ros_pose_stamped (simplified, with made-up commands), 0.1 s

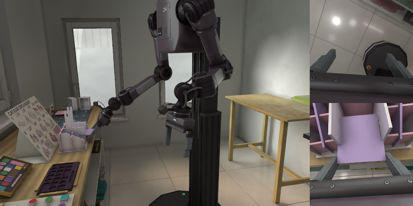R 493 -240 801, 64 -11 -76, -17 -99 0, 99. L 244 371 903, 17 3 -99, 17 -99 0, 110. Base. Camera 578 1069 1251, -33 -92 -22, -94 35 -3
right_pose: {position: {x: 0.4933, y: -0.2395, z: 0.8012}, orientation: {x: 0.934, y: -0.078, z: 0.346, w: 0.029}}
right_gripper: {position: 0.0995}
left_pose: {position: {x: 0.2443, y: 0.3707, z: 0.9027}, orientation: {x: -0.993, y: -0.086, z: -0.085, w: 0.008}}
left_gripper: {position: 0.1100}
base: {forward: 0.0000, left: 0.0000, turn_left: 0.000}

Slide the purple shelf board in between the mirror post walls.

right_pose: {position: {x: 0.4991, y: -0.2405, z: 0.8016}, orientation: {x: 0.934, y: -0.081, z: 0.347, w: 0.030}}
right_gripper: {position: 0.0895}
left_pose: {position: {x: 0.2447, y: 0.3706, z: 0.9026}, orientation: {x: -0.993, y: -0.086, z: -0.085, w: 0.008}}
base: {forward: 0.0000, left: -0.0001, turn_left: 0.000}
